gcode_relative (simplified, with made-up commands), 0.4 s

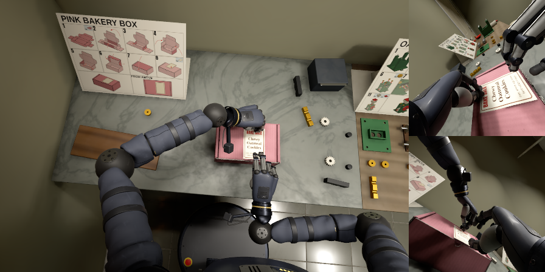R 401 -16 115, 83 1 -56, 56 1 83, 30, tips 15 24 124, 24 70 125, 6 70 125, -10 40 66, -22 39 59. L 526 -11 85, 8 -25 -96, -25 93 -26, 0, tips 15 -57 120, 26 -49 123, 4 -45 120, -10 -42 60, -21 -40 55. Base. Camera 245 155 947, 26 1 -97, 10 -100 1

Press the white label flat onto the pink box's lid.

T1 G91 G1 X-11.7 Y-6.0 Z4.5 A0.0 B0.0 C0.0 S40.2
T2 M100 (thumb) -0.9 0.2 -0.3
